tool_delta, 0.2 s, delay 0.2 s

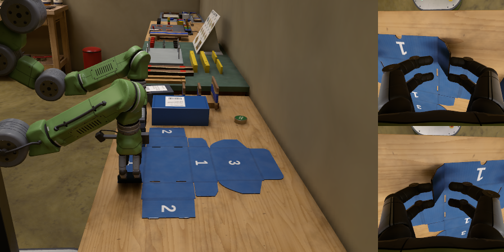R -146 542 854, -1 98 20, -6 -20 98, 27, tips 18 -21 129, 18 22 131, -18 22 131, -18 -21 129. L -163 541 1126, 2 98 -19, -6 20 98, 27, tips 18 22 129, 18 -22 131, -18 -22 131, -18 21 129. Base. Camera 603, 2 42 91, 100 -4 0

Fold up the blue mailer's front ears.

R500558509494501500497t500502502i500500500m500500500r500500502 L501443509506501500498t500498502i500500500m500500500r500498502 B500500500
